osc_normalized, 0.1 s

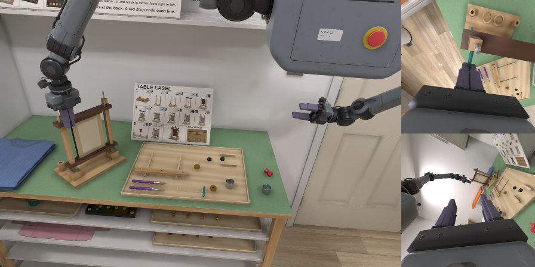R 324 -70 1106, -13 99 10, 48 15 -86, 56. L 53 796 1103, 0 0 -100, 86 -51 0, 7. Base. Camera -726 264 1593, 85 6 -52, 10 -99 5

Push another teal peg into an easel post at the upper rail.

[0.000, 0.000, 0.000, 0.000, 0.000, 0.000, -0.19, 0.015, 0.025, 0.000, 0.000, 0.000, 0.000, 1.00, 0.000, 0.000, 0.000]
